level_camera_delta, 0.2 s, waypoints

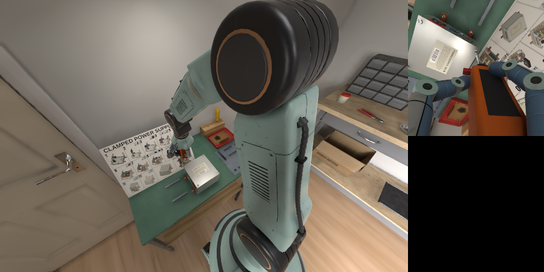R -96 542 400, -4 99 12, -56 -12 82, 34, tips 0 -15 144, 35 8 145, -16 18 146. Base. Camera 769, 0 73 68, 100 0 0

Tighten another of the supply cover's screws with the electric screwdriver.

R500505500500500500485t500525484i458484477m535477473 B500500500
